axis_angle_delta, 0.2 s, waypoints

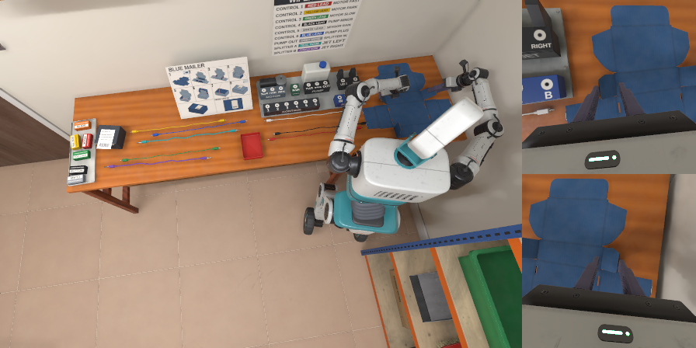R 674 -344 867, 29 26 -92, 25 -95 -19, 46. L 602 -65 867, 38 -8 -92, 26 -95 19, 47. Base. Camera -411 507 2217, 32 5 -95, 13 -99 0

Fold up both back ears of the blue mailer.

right position: -0.4 1.7 0.1; rotation: 0.94 0.30 0.12 4.7; gripper: 4.5
left position: 0.3 -1.6 0.2; rotation: -0.96 -0.26 -0.12 4.7; gripper: 4.5
base: 0.0 0.0 0.0
